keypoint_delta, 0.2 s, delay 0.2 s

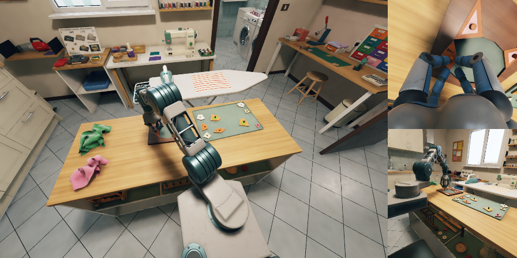R -259 687 557, 1 100 1, 99 -1 -14, 23, tips 0 -21 157, 21 0 157, 0 21 158, -21 0 157. Base. Camera 752, 0 78 62, 100 0 0

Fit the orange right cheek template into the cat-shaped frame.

R598489505497500481503499517t500500500i500500500m500500500r500500500 B500500500
